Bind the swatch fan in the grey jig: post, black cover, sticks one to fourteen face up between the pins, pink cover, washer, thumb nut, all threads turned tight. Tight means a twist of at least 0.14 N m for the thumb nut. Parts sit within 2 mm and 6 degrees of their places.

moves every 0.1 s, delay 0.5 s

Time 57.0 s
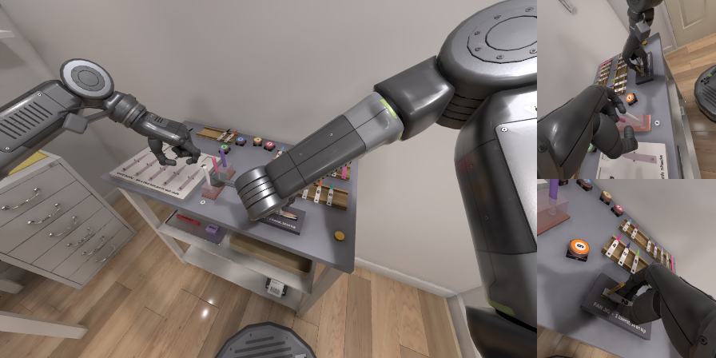C545 R505604324502600502539497592010t514534625i524559625m507560625r490541562l478539557e560514304 L445578340506600500400506494013t517473606i518433607m507457574r491460566l479461559e384551276 E492538

Rt500498500i500503500m500503500
Rt500498500i500503500m500502500
Rr500500502l500500501
Rt501500500l500500502
R501494500r500500502
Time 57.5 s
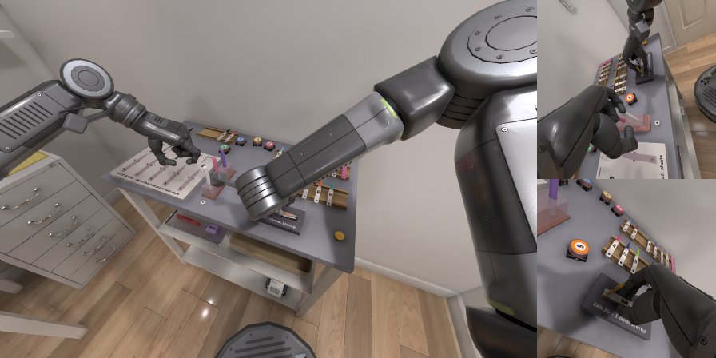C545 R505604325502600502539497592013t514532625i524560626m507561625r490541562l478539557e560514304 L445578340506600500400506494013t517473606i518433607m507457574r491460566l479461559e384551276 E492538

R501484500r500500502
R504473503500497500500l501500501
R509464507500493500500
R517466515500485500500e541486483
R526473524500478500500
R533485530500472501500
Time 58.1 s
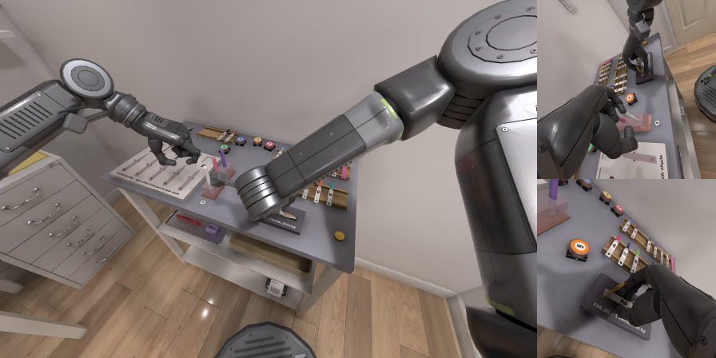C545 R505603325502600502539497592017t515531625i524563626m507563625r490541565l478539559e561513303 L445578340506600500400506494013t517473606i518433607m507457574r491460566l479461559e384551276 E492538

R535493533500469501500
R535501534500468501500e565532485
R535506534501468500500e558538485
R536510534501468500500e550540485
R536511534500468500500e542541486
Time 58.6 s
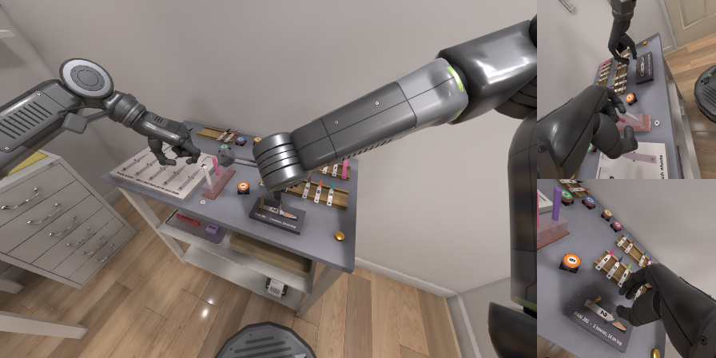C545 R512590331502600503518497598017t515531625i524563626m507563625r490541566l479539559e581509296 L445578340506600500400506494013t517473606i518433607m507457574r491460566l479461559e384551276 E492538

R534511533500469500500e531536489
R532511531500470500500
R530509530501471500500e513531499
R530509530501472500500e507538504
R532510531501471500500e502538508
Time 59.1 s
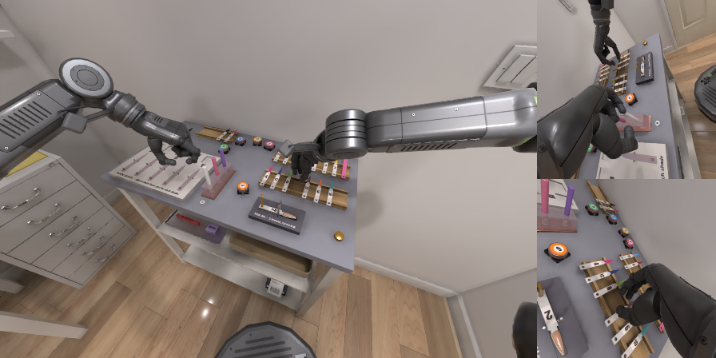C545 R526591346500600503473497596017t515531625i524563626m507563625r490541566l479539559e603522290 L445578340506600500400506494013t517473606i518433607m507457574r491460566l479461559e384551276 E492538

R532511531500470500500
R531509531501471501500
R524508524501476501500
R516505516501483501500
R508501507501490500500
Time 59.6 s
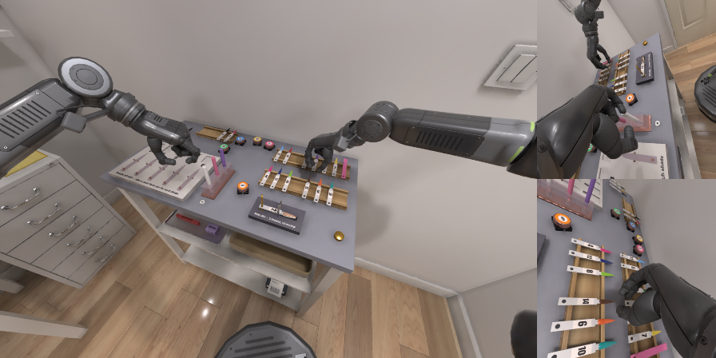C545 R541596361498600502432498573017t515531625i524563626m507563625r490541566l479539559e613538287 L445577340506600500400506494013t517473606i518433607m507457574r491460566l479461559e384551276 E492538

R503499502
hold
hold
hold
hold
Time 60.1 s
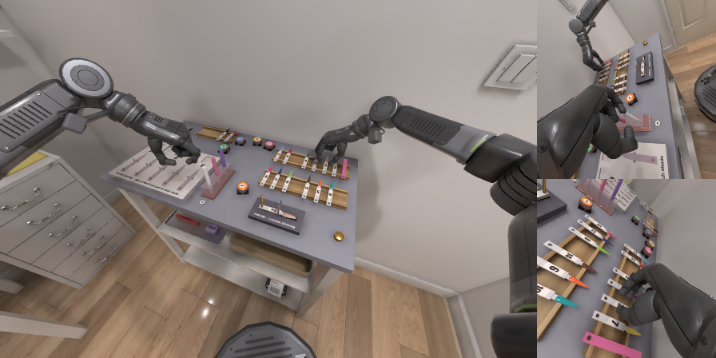C545 R555601374496600500408496538017t515531625i524563626m507563625r490541566l479539559e607550295 L445578339505600500400505494013t517473606i518433607m507457574r491460566l479461559e384551276 E492538

hold
R499498500
hold
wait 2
R499504498
R499509498500501499500
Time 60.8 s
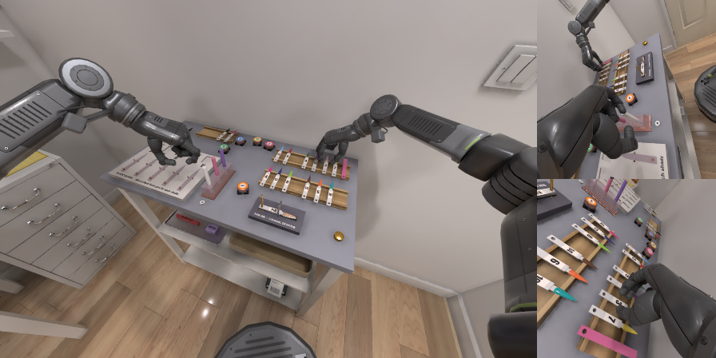C545 R555601374496600501407496536017t515531625i524563626m507563625r490541566l479539559e607550295 L445578339505600500400505494013t517473606i518433607m507457574r491460566l479461559e384551276 E492538

R499512498
R499510499
R499508498
R499505499t500504500i500496500m500498501
Rt500506500i500494500m500496501
Rt500506500i500494500m500495500
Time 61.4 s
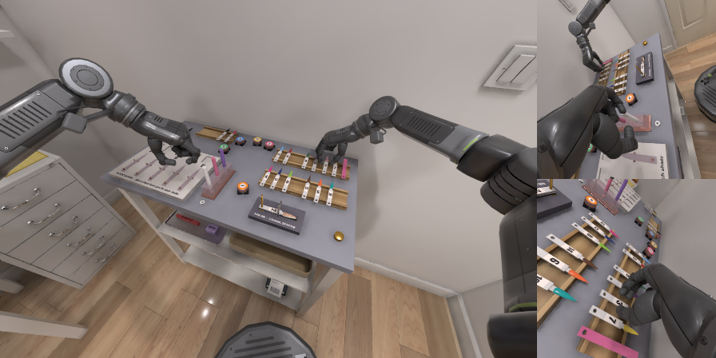C545 R555603374497600501407497537017t515531625i524563626m507563625r490541566l479539559e606551295 L445578339505600500400505494013t517473606i518433607m507457574r491460566l479461559e384551276 E492538

Rt500502500i500497500m500494500
Rt501505499i499497499m499498499
Rt501505498r500500498l500500499
R500498499l500500498
R500494499r500500498
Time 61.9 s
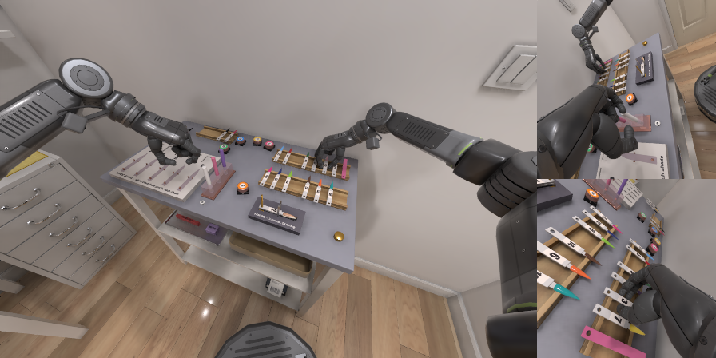C545 R555607374497600501407497537012t515534625i524560626m507561626r490541566l479539559e606552296 L445578339505600500400505494013t517473606i518433607m507457574r491460566l479461559e384551276 E492538

R500489498
R499483498
R498481498500501500500e500490499
R494478494501505499500e504485496
R489476488501510497500
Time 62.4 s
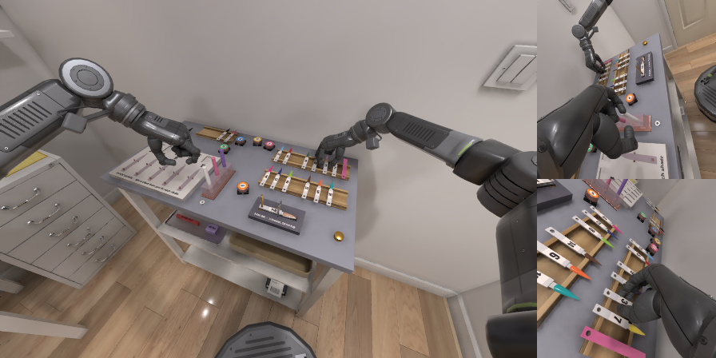C545 R555607374497600501407497537010t515534625i524558626m506559626r490541564l478539558e606552296 L445578339505600500400505494013t517473606i518433607m507457574r491460566l479461559e384551276 E492538

R480467478501519494500
R472462470502526493500
R467468465502531492500
R465480464501532492500
R464491464499533491500t499505499r500500499l501501499e481465505
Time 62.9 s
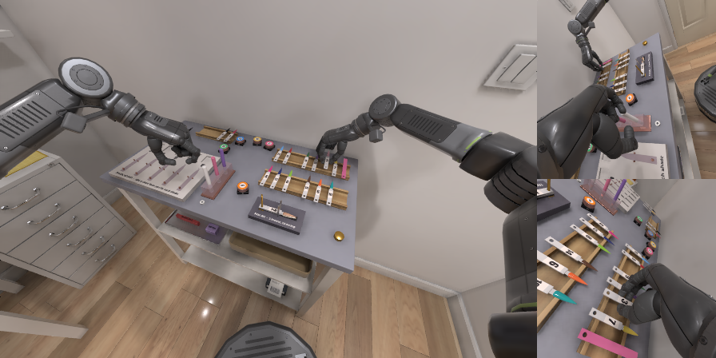C545 R554600374498600501408497539010t515534625i524558626m506559626r490541564l478539557e607548295 L445577339505600500400505494013t517473606i518433607m507457574r491460566l479461559e384551276 E492538

R465497466499533491500e471464511
R465499466498533491500
R466500465497533492500
R466500465496533493500
R467500466495533493500
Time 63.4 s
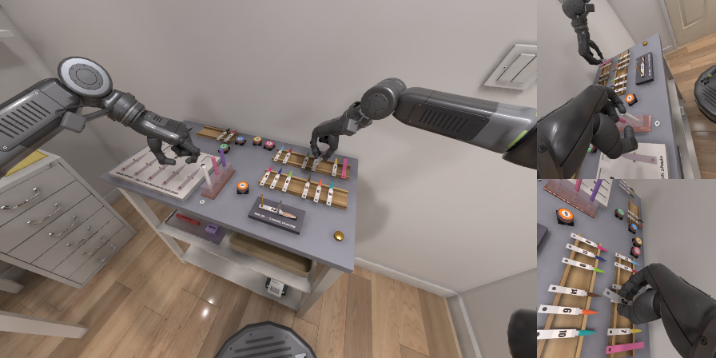C545 R542586361510599502431505572010t515534625i524558626m506559626r490541564l478539557e610534289 L445577339505600500400505494013t517473606i518433607m507457574r491460566l479461559e384551276 E492538

R467500467494532493500e441479516
R467499467493532493500e440482513
R468499467493531494500e443487510
R469500467493530496500
R476500473494524497500
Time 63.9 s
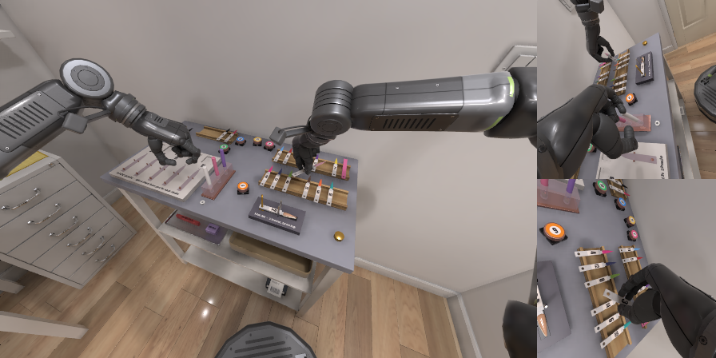C545 R526586345522597490478515596010t514534625i524558626m506560626r490541563l479540557e593519296 L445578340506600500400506494013t517473606i518433607m507457574r491460566l479461559e384551276 E492538

R484500482495517498500
R493499491497509499500t502504499
R498500496
hold
R501499499
